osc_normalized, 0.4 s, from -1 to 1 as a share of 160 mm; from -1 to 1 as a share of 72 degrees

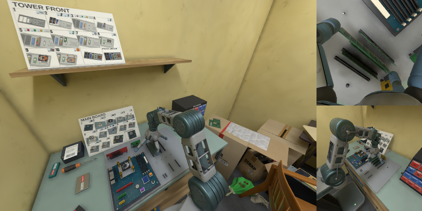R 514 -114 96, 0 8 -100, 100 1 0, 130, tips 0 -75 158, 126 0 136, 0 74 157, -126 0 136. Base. Camera 19 117 739, 76 -44 -48, -50 -87 0

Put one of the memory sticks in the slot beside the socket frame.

[-0.222, 0.565, 0.001, 0.039, 0.005, 0.002, -0.44, 0.000, 0.000, 0.000, 0.000, 0.000, 0.000, 0.000, 0.000, 0.000, 0.000, 0.000, 0.000, 0.000, 0.000, 0.000]
